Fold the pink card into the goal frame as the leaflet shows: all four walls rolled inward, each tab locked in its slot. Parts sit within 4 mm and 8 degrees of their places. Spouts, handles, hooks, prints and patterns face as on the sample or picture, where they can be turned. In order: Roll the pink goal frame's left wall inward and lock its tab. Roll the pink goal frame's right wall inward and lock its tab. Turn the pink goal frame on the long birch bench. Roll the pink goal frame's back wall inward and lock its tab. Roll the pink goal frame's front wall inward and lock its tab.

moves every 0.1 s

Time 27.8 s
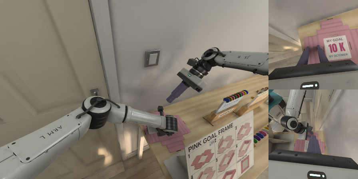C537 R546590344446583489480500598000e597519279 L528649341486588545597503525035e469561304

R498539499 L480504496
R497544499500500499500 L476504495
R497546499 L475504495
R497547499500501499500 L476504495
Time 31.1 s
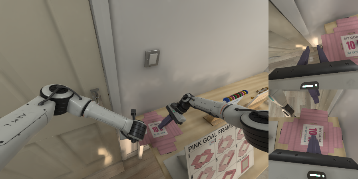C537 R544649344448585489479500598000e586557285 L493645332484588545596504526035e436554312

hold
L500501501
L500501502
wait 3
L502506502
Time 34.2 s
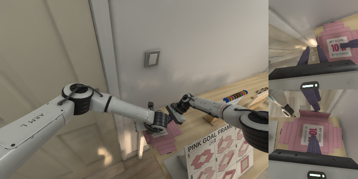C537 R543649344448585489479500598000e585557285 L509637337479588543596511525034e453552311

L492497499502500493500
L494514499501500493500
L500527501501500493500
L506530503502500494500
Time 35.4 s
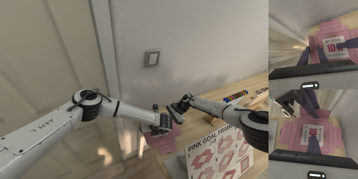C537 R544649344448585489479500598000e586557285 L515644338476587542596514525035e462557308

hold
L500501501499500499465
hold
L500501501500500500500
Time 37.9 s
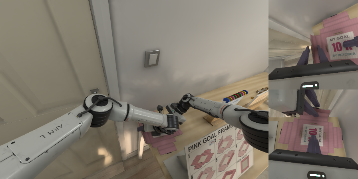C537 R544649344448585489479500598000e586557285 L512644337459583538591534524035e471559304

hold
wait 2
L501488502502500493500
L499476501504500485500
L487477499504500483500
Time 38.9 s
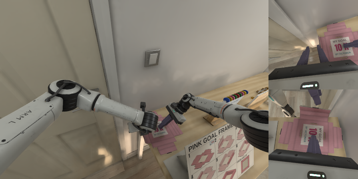C537 R544649344448585489479500598000e586557285 L503637335485588545597504525035e444551312

L523517507502499492500
L527517508502500489500
L522519506503501488500
L518519506503500488500
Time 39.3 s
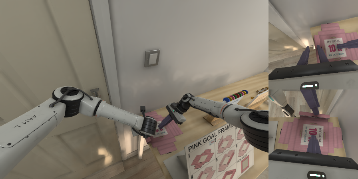C537 R544649344448585489479500598000e586557286 L512644338498587549596488525035e445557311

L518517505502500488500
L516512505501500492500
L514505505500500497500
L512494504499500502500
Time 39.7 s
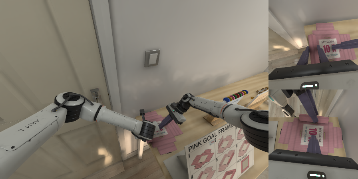C537 R544649344448585489479500598000e586557285 L519648339508586551594477525037e445561310

L512486504499501505497
L519487506498501508500
L522493507497500509500
L510503503499501504500e517498497
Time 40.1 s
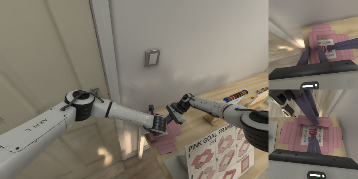C537 R544649344448585489479500598000e586557285 L525644341497588547596489526035e456558309

L493512499501501499500e494501501
L489515498499501502500e497506499
L493513499498500507500e510505496
L498508499498500506500
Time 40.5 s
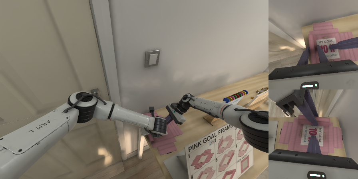C537 R544649344448585489479500598000e586557285 L523648340495588547597493525035e457560308

L497506500499500503483
L497505500
hold
hold
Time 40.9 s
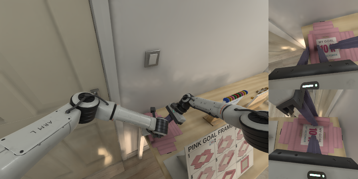C537 R544649344448585489479500598000e586557286 L523648340494588548597493525030e458560308

hold
hold
L500505501498500504500
L503505502497500508492
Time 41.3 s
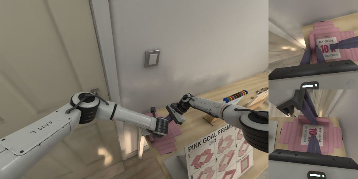C537 R544649344448585489479500598000e586557286 L523649340492588547597496525022e459560308

L505505502497500508500
hold
hold
hold
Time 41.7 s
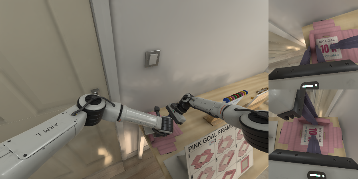C537 R544649344448585489479500598000e586557286 L523649341485588545597504525022e465560306

L504504502499500499514
hold
hold
hold
L501502502500500500500
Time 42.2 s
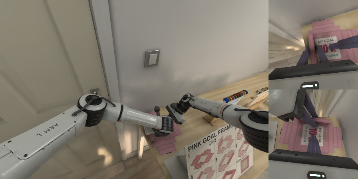C537 R544649344448585489479500598000e586557286 L524649341485588545597503525036e465560306

hold
L499497501500500501500
L497489500499500502500
L495482500
L495482500
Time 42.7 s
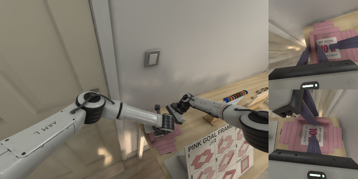C537 R544649344448585489479500598000e586557285 L523646340484588545597505525036e463558307

L493487499
L490495498
L490504498
L494512500
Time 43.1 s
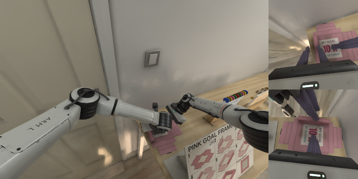C537 R544649344448585489479500598000e586557285 L519642339484588545597505525036e459556309

L499513501
hold
hold
R498500498499503499534 L501500501499503500465
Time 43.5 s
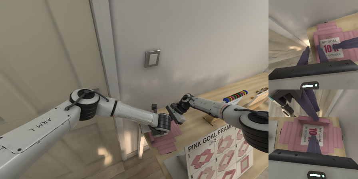C537 R544649344448585490479499598000e586558286 L519643339484588545597504525035e459557309

R499489499499508498500 L502492502500507500500
R501480501498513498500 L506489503502512499500
R505477502498517497500 L508491502502515498500
R511484504498518496500 L508496503502517498500
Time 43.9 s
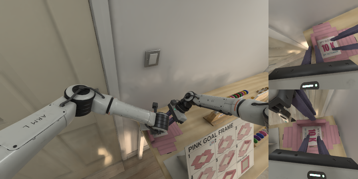C537 R544642344450587497498502600034e595547283 L521639340493587548600503509004e455553310

R517489506498518496500 L509498504503517498500
R519493507498518497500e516489490 L510499504503517498500
R520495507499518497500e515495492 L511500503502517498500
R521498507498518496500e512496492 L510500504502517498500
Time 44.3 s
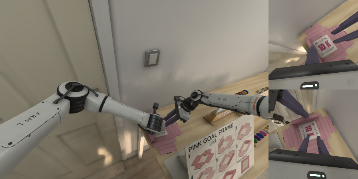C537 R552639347456589508526504597034e602541279 L525639341509585551598500482000e450551311

R522499508498518496500e509495494 L510500504502517498500
R522500508499518496500e509496495 L509501503502517498500
R522501507498518496500e508497495 L510502503503517498500e490497501
R522502507498518496500e506499496 L510502503503517498500e491495501
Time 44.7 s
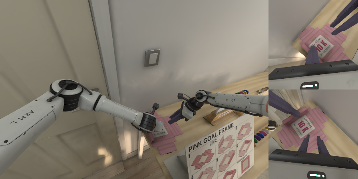C537 R562638350465592516552504585034e606539276 L529639343525583550590499457000e445550312

R522502508498518496500e504498497 L510502503502517498500
R521503507498518496500e503499498 L508503503502517498500
R522502507499519496500e502497499 L508503503502517498500
R522503507499519496500e502500499 L508505502502517498500
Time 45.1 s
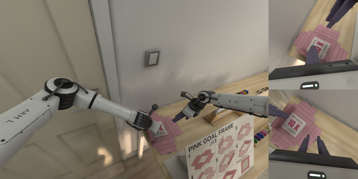C537 R572639353476594523574503567034e607538275 L533640344540580544576498435000e441548312

R523504507498518496500e500503501 L507507502502516498500
R522506506498518496500e498506501 L505508501502517498500e496501500
R520508506498518496500e497506503 L503509500502517498500e497499500
R516512505499518496500e494508505 L501510498502517498500e496501500
